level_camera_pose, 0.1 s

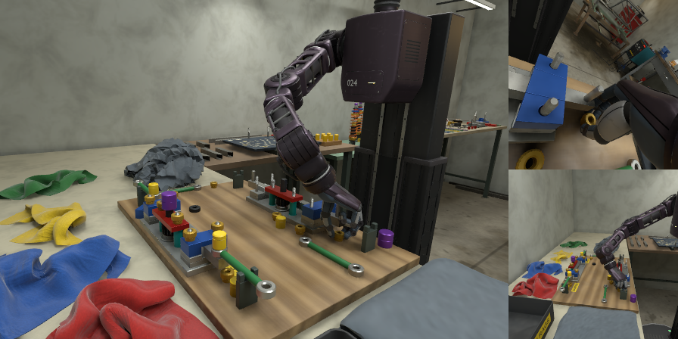R 180 281 595, 1 100 0, 99 -1 10, 14, tips 13 26 104, 20 52 105, 5 53 105, -8 34 52, -17 33 47. Base. Camera 319, 1 25 97, 100 -3 0
R545570399501600500599499510014t500500500i500500500m500500500r500500500l500500500 B500500500

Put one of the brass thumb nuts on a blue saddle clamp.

R543566397501600500600499510001t501513496i499492497m500493497r500500498l500500499
